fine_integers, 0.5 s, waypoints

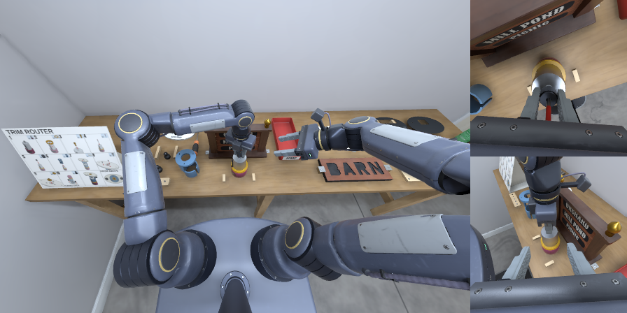R 371 -184 288, 33 71 -62, 91 -42 0, 60. L 435 -48 161, 0 1 -100, -47 -88 -1, 27. Base. Head -3 56. Camera 43 -5 728, 55 -3 -83, -6 -100 0
37100,-18363,28803,-20785,-13288,-10160,5964,43487,-4766,16083,-30419,7590,42,2666,0,0,0,-561,9826

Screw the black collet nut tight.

37098,-18353,28773,-20795,-13293,-10152,5964,43442,-4721,16029,-30243,8251,-4,4166,-1,11,1,-565,9821
